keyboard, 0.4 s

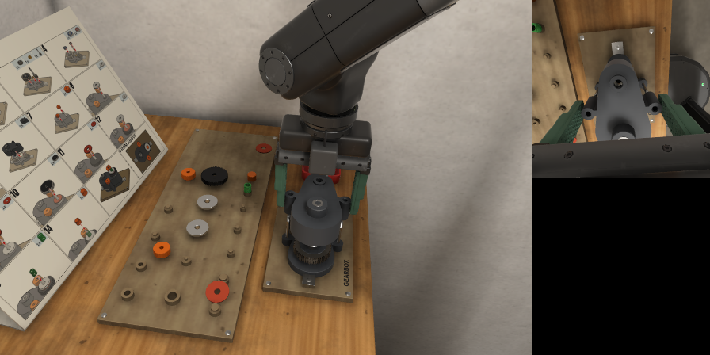R 82 408 478, 0 100 0, 99 0 -14, 91. Camera 498, 2 61 79, 100 -2 0

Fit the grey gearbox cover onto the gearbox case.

> f14 x9
